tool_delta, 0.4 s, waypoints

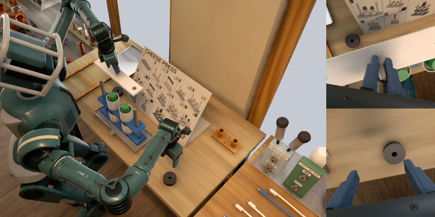R 18 1084 602, -2 100 -1, 70 0 -72, 75. L -203 936 963, 19 98 6, 25 1 -97, 10. Base. Camera 1213, 0 78 62, 100 0 0

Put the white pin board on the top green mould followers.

R500500500500501501500 L517588477498500499491 B500500500
